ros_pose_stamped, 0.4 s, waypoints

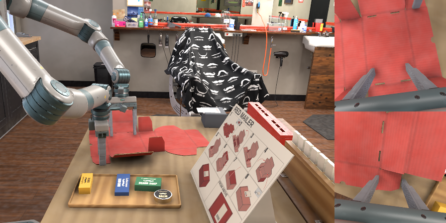R 456 -167 17, 0 8 -100, 1 -100 -8, 70. L 567 69 17, 0 -27 -96, -100 -1 0, 95. Base. Camera 397 -1377 594, 24 92 -31, 97 -24 3
right_pose: {position: {x: 0.4563, y: -0.1675, z: 0.0174}, orientation: {x: -0.999, y: -0.003, z: -0.002, w: 0.038}}
right_gripper: {position: 0.0704}
left_pose: {position: {x: 0.5672, y: 0.0690, z: 0.0173}, orientation: {x: 0.704, y: -0.696, z: 0.098, w: 0.097}}
left_gripper: {position: 0.0952}
base: {forward: 0.0000, left: 0.0000, turn_left: 0.000}

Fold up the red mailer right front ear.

right_pose: {position: {x: 0.4565, y: -0.1570, z: 0.0126}, orientation: {x: -0.999, y: -0.003, z: -0.002, w: 0.038}}
left_pose: {position: {x: 0.5660, y: 0.0687, z: 0.0006}, orientation: {x: 0.702, y: -0.699, z: 0.099, w: 0.099}}
left_gripper: {position: 0.0956}
